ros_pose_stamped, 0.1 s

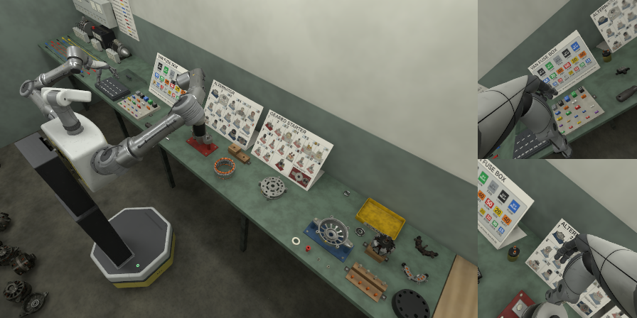R 688 -71 279, -2 5 -100, 98 21 -1, 67, tips 12 10 134, 26 93 136, 7 93 135, -11 43 71. L 432 457 306, 0 0 -100, -100 0 0, 104, tips 9 10 133, 25 -112 135, 6 -113 135, -11 -113 131. Base. Camera -121 -1107 1254, 50 43 -76, 67 -74 2
right_pose: {position: {x: 0.6879, y: -0.0711, z: 0.2786}, orientation: {x: -0.628, y: -0.778, z: -0.013, w: 0.026}}
right_gripper: {position: 0.0668}
right_thumb: {thumb_x: 0.0120, thumb_y: 0.0103, thumb_z: 0.1339}
right_index: {index_x: 0.0257, index_y: 0.0932, index_z: 0.1356}
right_middle: {middle_x: 0.0066, middle_y: 0.0934, middle_z: 0.1355}
right_ring: {ring_x: -0.0106, ring_y: 0.0433, ring_z: 0.0710}
left_pose: {position: {x: 0.4317, y: 0.4573, z: 0.3055}, orientation: {x: -0.707, y: 0.707, z: -0.001, w: 0.001}}
left_gripper: {position: 0.1037}
left_thumb: {thumb_x: 0.0088, thumb_y: 0.0099, thumb_z: 0.1331}
left_index: {index_x: 0.0249, index_y: -0.1125, index_z: 0.1348}
left_middle: {middle_x: 0.0065, middle_y: -0.1126, middle_z: 0.1353}
left_ring: {ring_x: -0.0114, ring_y: -0.1133, ring_z: 0.1313}
base: {forward: 0.0000, left: 0.0000, turn_left: 0.000}

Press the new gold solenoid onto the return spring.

right_pose: {position: {x: 0.7076, y: -0.0228, z: 0.2717}, orientation: {x: -0.604, y: -0.797, z: -0.015, w: 0.017}}
right_gripper: {position: 0.0581}
right_thumb: {thumb_x: 0.0130, thumb_y: 0.0143, thumb_z: 0.1339}
right_index: {index_x: 0.0257, index_y: 0.0892, index_z: 0.1356}
right_middle: {middle_x: 0.0066, middle_y: 0.0884, middle_z: 0.1355}
right_ring: {ring_x: -0.0106, ring_y: 0.0433, ring_z: 0.0711}
left_pose: {position: {x: 0.4317, y: 0.4575, z: 0.3051}, orientation: {x: -0.707, y: 0.707, z: -0.001, w: 0.001}}
